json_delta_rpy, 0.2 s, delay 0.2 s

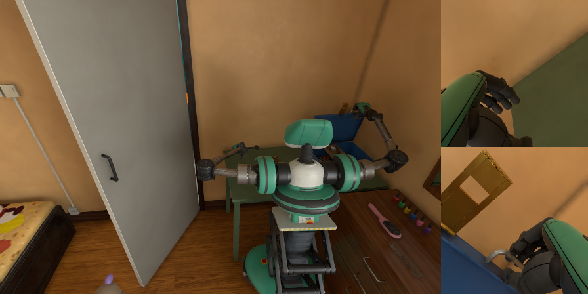R 667 -555 398, 74 -14 -66, 67 7 73, 9, tips 15 36 124, 21 60 125, 4 60 125, -13 62 122, -28 62 110. L 536 284 137, 27 2 -96, -96 -8 -27, 48, tips 15 -15 124, 21 -78 126, 4 -78 125, -12 -79 122, -27 -81 109. Base. Camera -813 421 1080, 84 0 -54, -1 -100 -3

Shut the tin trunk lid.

{"right": {"position": {"x": -40.2, "y": -3.5, "z": -17.2}, "grip": 0.13}}
